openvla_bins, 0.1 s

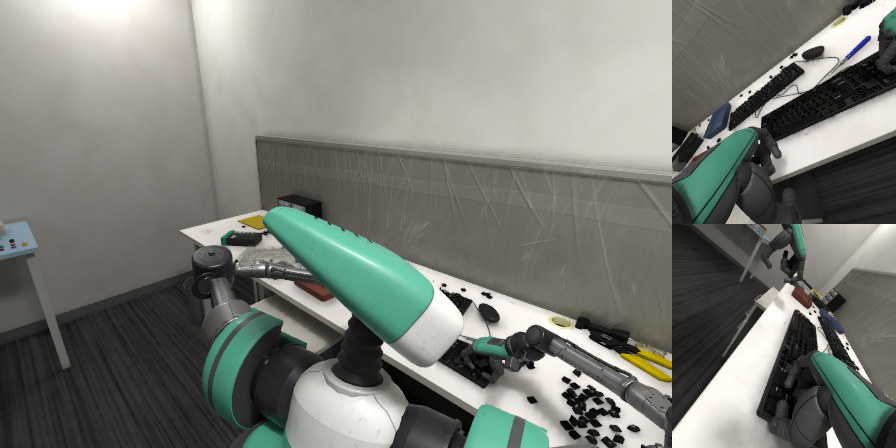R 379 400 928, -7 90 44, -63 -38 68, 8, tips 18 31 105, 18 64 108, 7 43 74, -10 40 66, -21 39 60. L 101 304 1002, 2 95 32, -58 27 -77, 28, tips 16 -17 107, 16 -76 108, 6 -43 75, -10 -40 66, -22 -39 59. Base. Camera 702, -1 -94 -33

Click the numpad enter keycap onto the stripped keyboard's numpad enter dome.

128 132 129 128 128 128 26 128 128 128 128 128 128 128 128 128 128 128 128 128 128 128 128 128 128 128 128 128 73 128 128 128 128 128 128 128 128 128 128 128 128 128 128 128 128 128 128
